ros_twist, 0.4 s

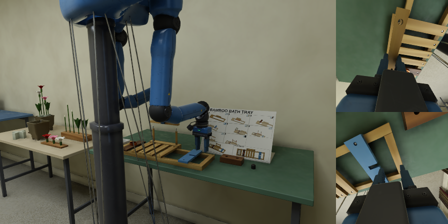R 341 -180 892, 0 0 -100, 14 -99 0, 44. L 365 173 986, 0 1 -100, -95 -32 0, 23. Base. Camera -580 -995 1306, 63 76 -17, 76 -65 -2

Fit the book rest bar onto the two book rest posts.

right_twist: {linear: {x: 0.000, y: 0.000, z: 0.000}, angular: {x: 0.00, y: 0.00, z: 0.00}}
right_gripper: {position: 0.044}
left_twist: {linear: {x: 0.001, y: -0.004, z: -0.063}, angular: {x: -0.03, y: -0.01, z: 0.02}}
left_gripper: {position: 0.000}
cmd_vel: {linear: {x: 0.000, y: 0.000}, angular: {z: 0.000}}
